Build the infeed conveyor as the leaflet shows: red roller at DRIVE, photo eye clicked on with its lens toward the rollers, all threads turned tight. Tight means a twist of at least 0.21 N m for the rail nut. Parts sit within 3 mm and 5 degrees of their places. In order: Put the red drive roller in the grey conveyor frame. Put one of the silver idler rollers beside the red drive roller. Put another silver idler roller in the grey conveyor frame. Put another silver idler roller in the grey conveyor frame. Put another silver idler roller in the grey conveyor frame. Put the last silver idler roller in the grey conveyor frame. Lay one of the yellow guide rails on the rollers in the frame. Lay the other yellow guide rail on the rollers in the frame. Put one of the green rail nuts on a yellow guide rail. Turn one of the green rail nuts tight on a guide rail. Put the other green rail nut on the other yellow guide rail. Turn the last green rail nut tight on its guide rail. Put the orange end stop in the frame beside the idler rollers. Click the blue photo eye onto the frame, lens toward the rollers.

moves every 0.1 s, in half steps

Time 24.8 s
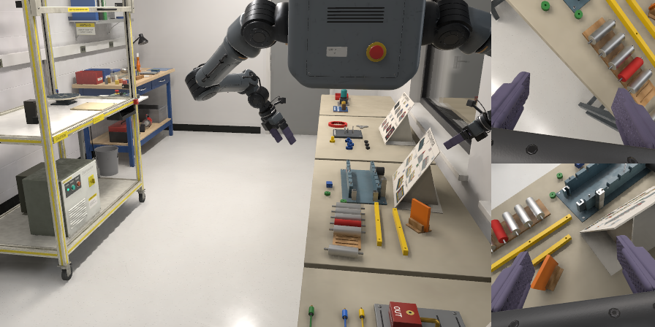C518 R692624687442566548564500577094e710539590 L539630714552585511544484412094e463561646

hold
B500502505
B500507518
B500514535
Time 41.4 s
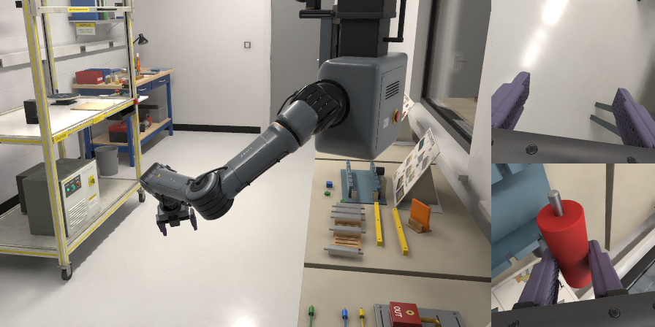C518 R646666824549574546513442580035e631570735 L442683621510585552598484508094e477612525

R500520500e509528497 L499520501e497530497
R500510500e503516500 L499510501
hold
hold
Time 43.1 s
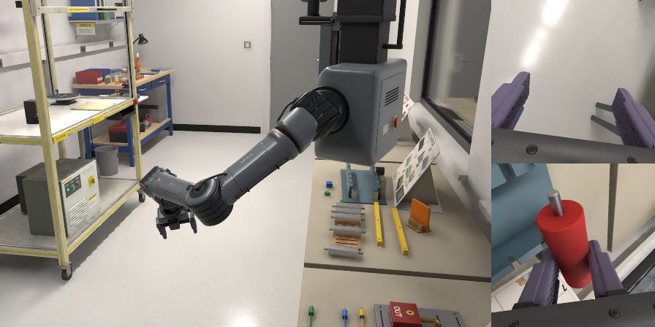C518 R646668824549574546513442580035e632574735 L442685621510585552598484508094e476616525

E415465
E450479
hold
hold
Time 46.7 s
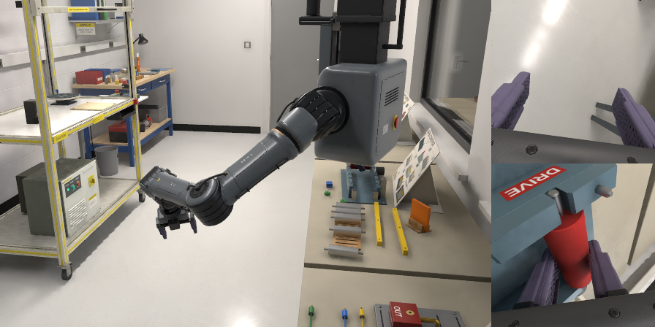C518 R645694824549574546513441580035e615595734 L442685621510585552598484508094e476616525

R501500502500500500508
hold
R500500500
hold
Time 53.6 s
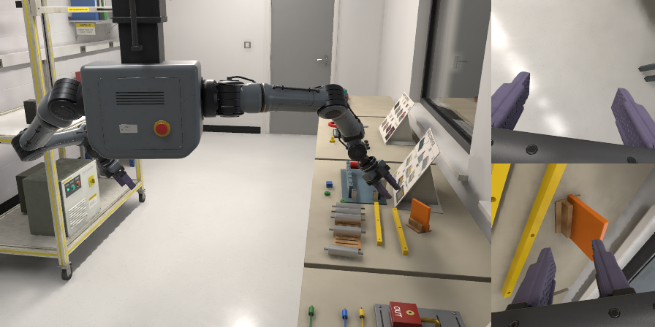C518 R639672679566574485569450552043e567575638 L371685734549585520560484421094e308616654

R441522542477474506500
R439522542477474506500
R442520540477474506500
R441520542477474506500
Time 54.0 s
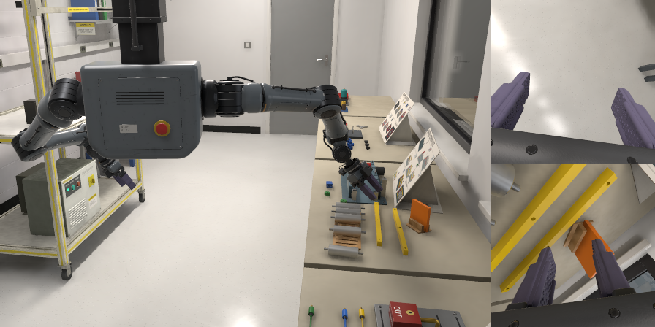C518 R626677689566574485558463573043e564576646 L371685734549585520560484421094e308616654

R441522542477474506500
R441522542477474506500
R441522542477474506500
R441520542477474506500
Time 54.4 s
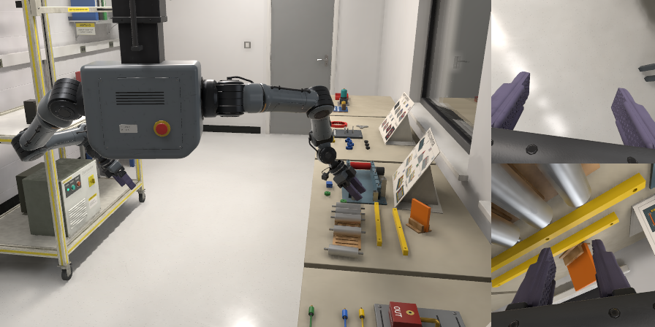C518 R613682698566574485543480588043e559579656 L371685734549585520560484421094e308616654

R444520541479474506500
R446520539479476506500
R455516532481480504500
R463512526488484503500
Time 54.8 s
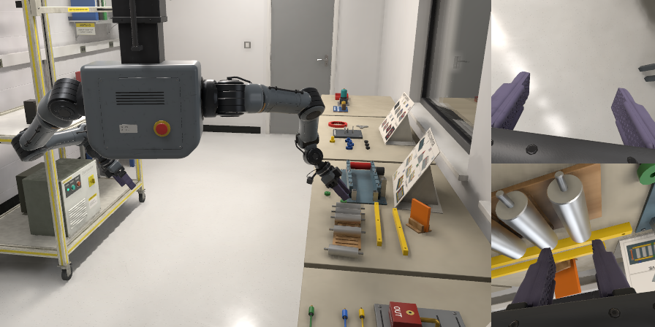C518 R601686706566574486526496596043e552582665 L370685734549585520560484421094e308616654

R476508518492490503500
R487506509494494501500
R496502504
hold
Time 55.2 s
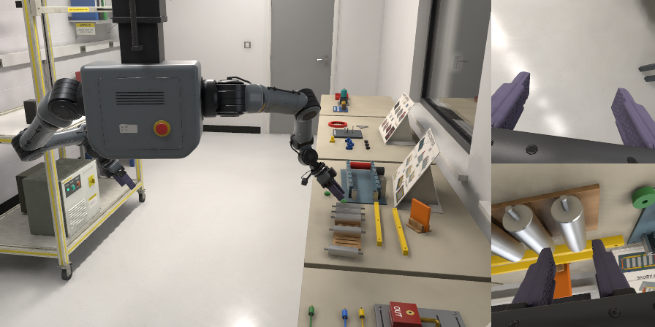C518 R597687709566574486521500598043e550583667 L370685734549585520560484421094e308616654

hold
R510512501
R520528498502500500500
R527536495
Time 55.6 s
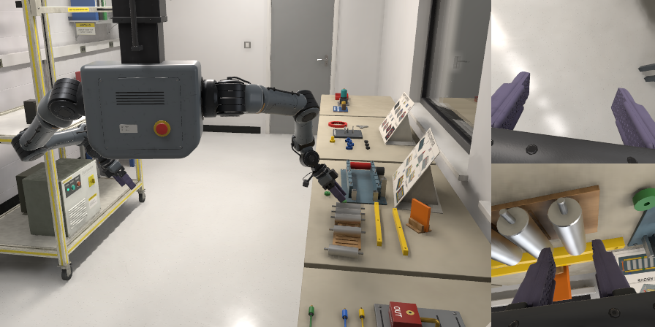C518 R600690709566574486521500598043e549585668 L371685734549585520560484421094e308616654

R529538493
R524532496
R519526496
R514520497
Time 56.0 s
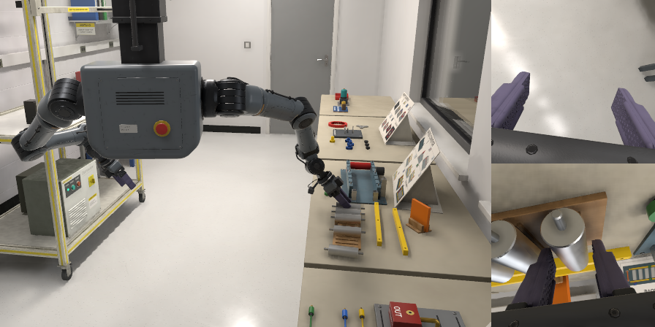C518 R604697708566574486521500598043e546591669 L370685734549585520560484421094e308616654

R510516497
R506508499
hold
hold
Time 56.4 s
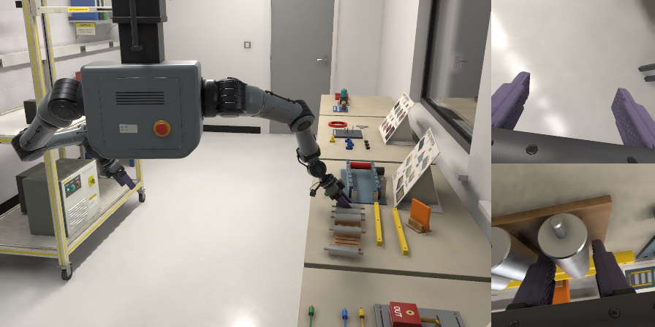C518 R606700707566574486521500598043e545594669 L371685734549585520560484421094e308616654

R500500500500500500460
R500500500500500500460
R500500500500500500460
hold
R500500500500500500465
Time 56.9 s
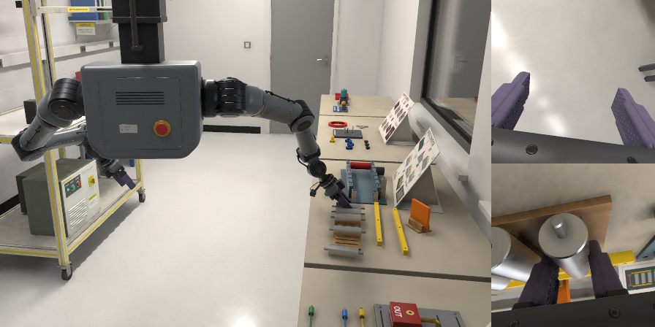C518 R606700707566574486521500598035e545594669 L371685734549585520560484421094e308616654

hold
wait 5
R500482500
R500460500
R504438500
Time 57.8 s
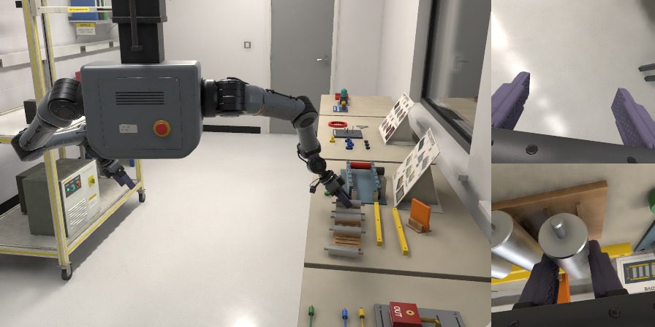C518 R606694707566574486521499598035e548590668 L370685734549585520560484421094e308616654

R502426502
R502418500
R502416500
R502426500
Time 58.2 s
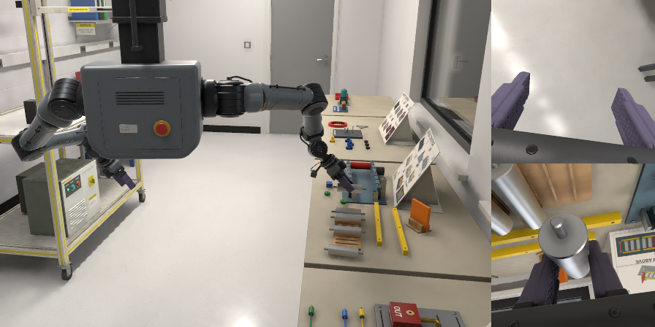C518 R607676707565574487521499598035e555577662 L371685734549585520560484421094e308616654

R500442500
R500460500
R500476500
R500488500
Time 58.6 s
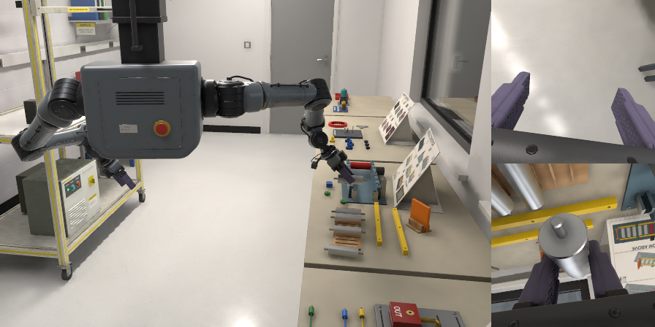C518 R607668707565574486521500598035e558573659 L370685734549585520560484421094e308616654

hold
hold
hold
B499498502
B498492507
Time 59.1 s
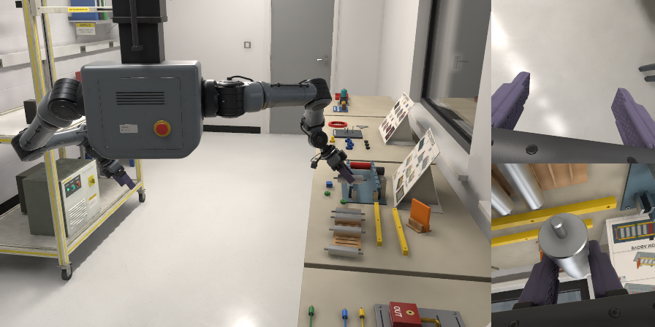C518 R606668708566574486521500598035e558572659 L370685734549585520560484422094e308616653

B496483513
B493473520
B491464527
B489457533
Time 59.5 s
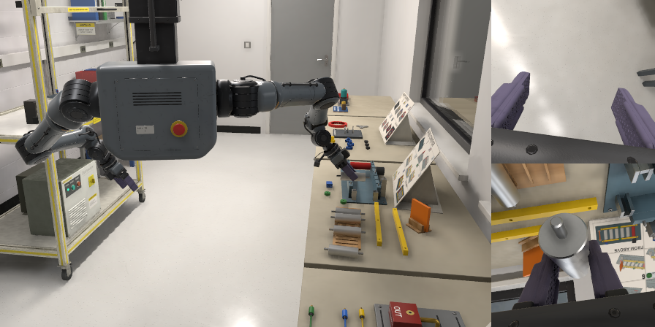C518 R611668715566574490515500599035e566572664 L374685728548585523564484425094e316616644

B488451538
B487445543
B486440546
B485437549
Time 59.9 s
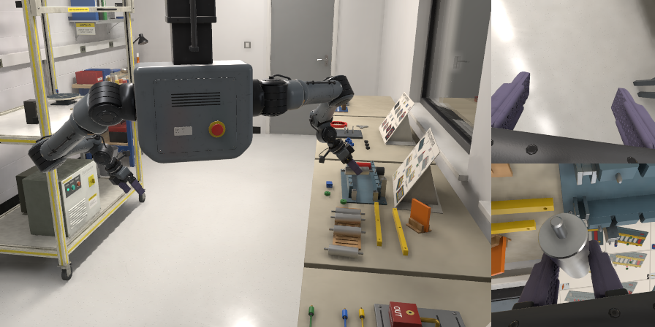C518 R620668736567574500501500600035e580572677 L383685714544585530575484435094e336616625

B485435550
B485434551
R501498503 B485434551
B485436550
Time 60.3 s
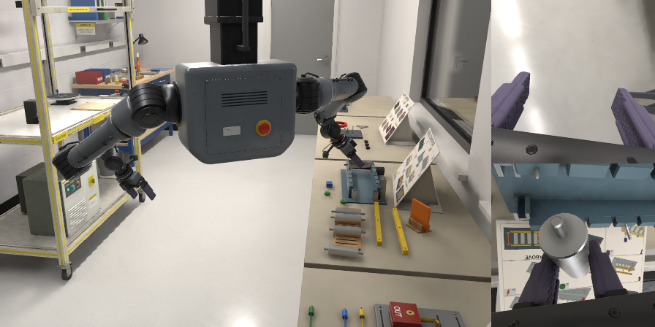C518 R626668760566574510485500599035e596572695 L396685701539585536584484448094e363616606

B486439547
B487443544
B488449540
B489456534
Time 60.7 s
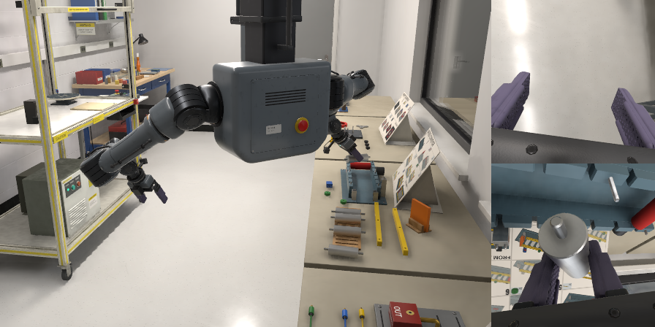C518 R629668780564574519472500596035e607572713 L408685692534585541590484459094e388616592

B490463529
B492470523
B495479516
B497488509
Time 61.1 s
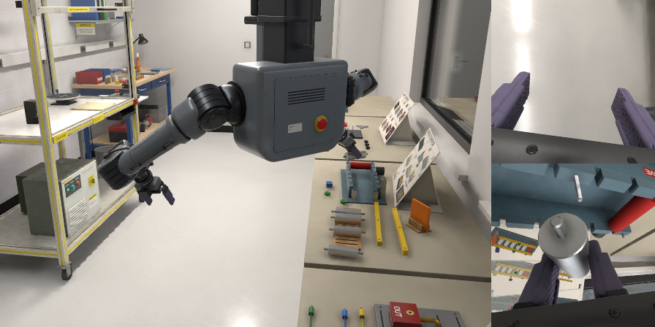C518 R629668790563574523466500594035e613572723 L414685688531585543592484465094e403616587

hold
hold
hold
hold
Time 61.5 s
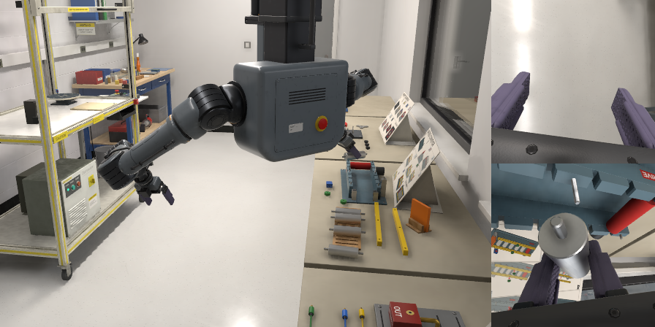C518 R628668790563574523466500594035e613572724 L414685688531585543592484465094e404616586

hold
hold
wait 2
R498498503500502503500
R491496508502508507500
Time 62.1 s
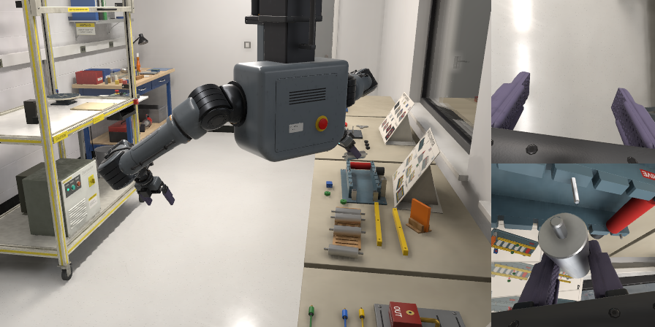C518 R628668791562575523466499594035e613572724 L414685688531585543592484465094e404616586

R482494516505516514500
R476492522507524521500
R468490528512534527500
R457486535522548537500
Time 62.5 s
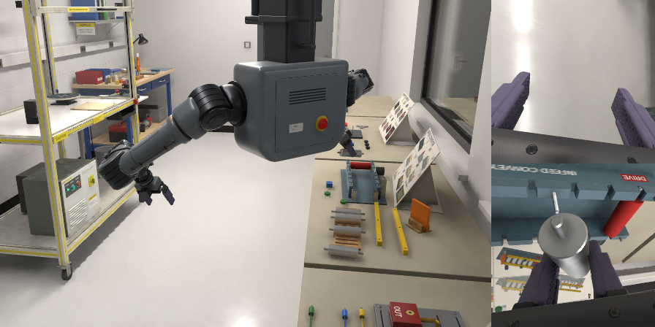C518 R623667795554582517485490598035e609573725 L414685688531585543592484465094e404616586

R451480543532558547500e499504502
R456476544537562547500e516504492
R464478540541562539500e529502485
R469478537544558532500
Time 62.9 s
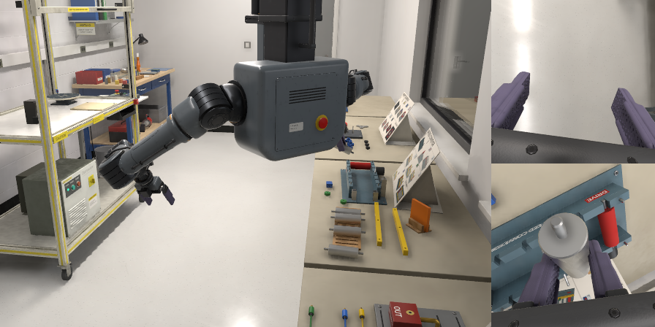C518 R613662804533592520537468587035e611573724 L414685688531585543592484465094e404616586

R473476535546554526500
R479474534545552520500
R481474531543550516500
R485474529544550512500
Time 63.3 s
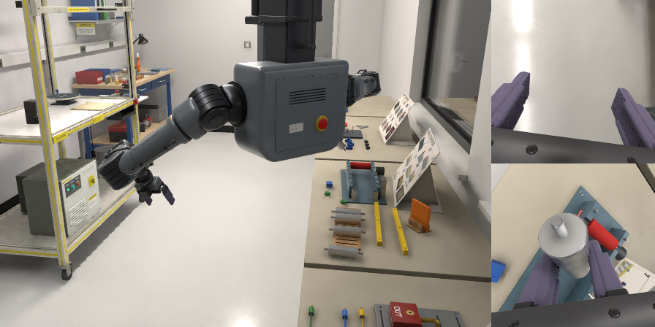C518 R608657812530587539572453551035e618573721 L414685688531585543592484465094e404616586

R488472529544548506500e498514499
R490472525539544502500e489518504
R493474522534538499500
R492476519528534497500
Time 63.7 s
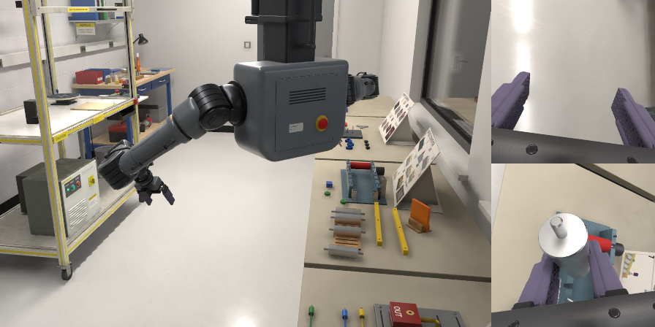C518 R606651817543574551584446509035e616576722 L414685688531585543592484465094e404616586

R496478515524528496500
R497482510518522496500
R501490506510514497500
R500496503504506498500
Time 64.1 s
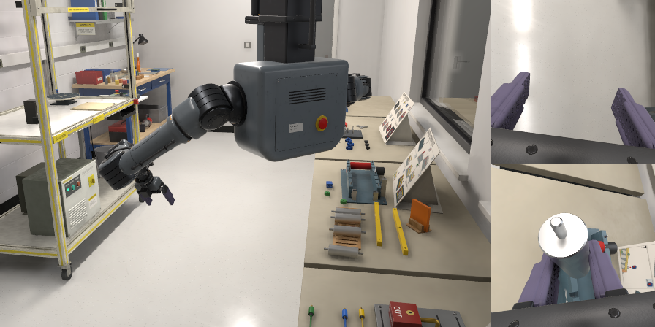C518 R606648819553566552582444487035e610578725 L414685688531585543592484465094e404616586

R499498502
hold
hold
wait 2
R500498503500502503500
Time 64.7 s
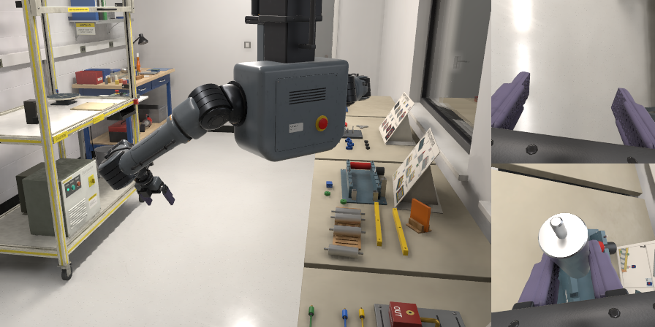C518 R605648820554566552582444486035e609578725 L414685688531585543592484465094e404616586

R500496503499506504500
R498492503499508504500
R496492505499512507500
R495492506500516510500
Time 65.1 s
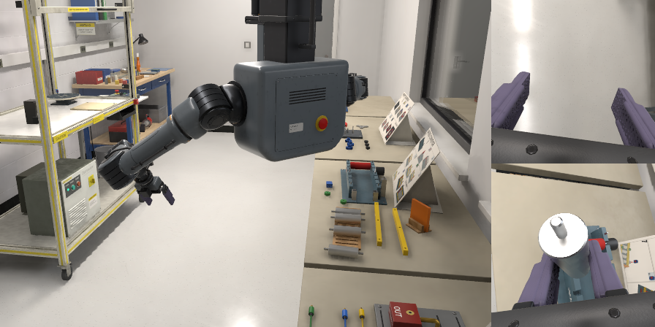C518 R605646820554569549583448481035e606578726 L414685688531585543592484465094e404616586

R496490505500518513500
R495488506501520516500
R498488506499524517500
R495486506501526518500
